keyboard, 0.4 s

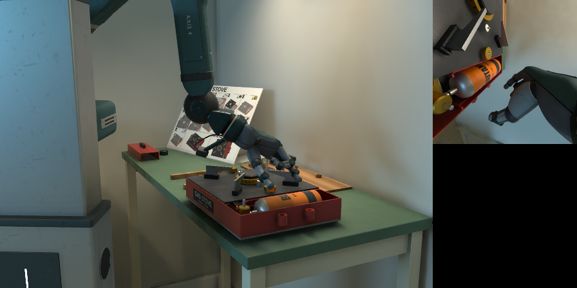R 140 260 923, 43 70 -57, 80 0 60, 44, tips 15 6 124, 16 87 125, 6 43 74. Base. Camera 383, 0 19 98, 100 1 0

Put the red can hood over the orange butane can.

> r18 w24 i1 q3 B 0 0 -0.1
